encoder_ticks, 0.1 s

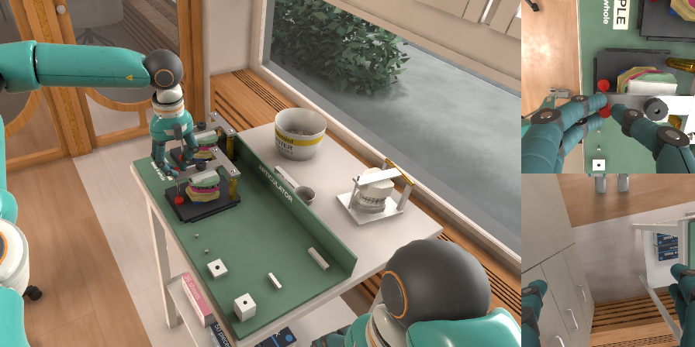R joints 123 51 -72 100 112 -97 -12, 436 -55 1081, 0 0 -100, 0 100 0, 126, tips 0 -75 146, 12 74 147, -12 74 147. L joints 93 118 -77 106 -72 82 17, 372 521 996, 5 0 -100, 99 13 4, 5, tips 0 11 146, 12 -10 146, -12 -11 147. Torso joints 437. Camera 238 -143 1553, 35 68 -65, 91 -40 7
3444,2633,1230,3190,3318,944,1914,126,0,-75,146,12,74,147,-12,74,147,3110,3394,1167,3254,1227,2983,2243,5,0,11,146,12,-10,146,-12,-11,147,437

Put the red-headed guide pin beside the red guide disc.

3444,2633,1230,3190,3318,944,1914,126,0,-75,146,12,74,147,-12,74,147,3104,3394,1162,3257,1225,2969,2244,0,0,10,145,12,-8,146,-12,-8,146,437
